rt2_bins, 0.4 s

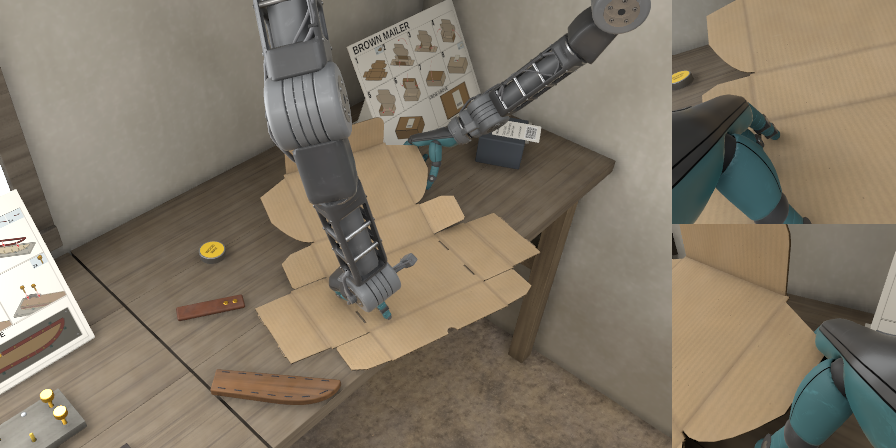R 160 -132 54, -19 49 -85, 87 48 8, 50, tips 15 3 124, 15 91 125, 6 43 74, -10 40 66. L -87 137 12, 7 -36 -93, -98 -21 1, 73, tips 18 13 123, 16 -107 124, 6 -43 74, -10 -40 66. Base. Camera -852 627 966, 67 -37 -65, -48 -88 1

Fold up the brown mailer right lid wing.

0 116 137 157 116 141 136 126 128 128 128 128 127 128 128 128 128 128 128 128 128 128 128 128 128 128 100 126 127 128 126 129 128 128 128 128 128 128 128 128 128 128
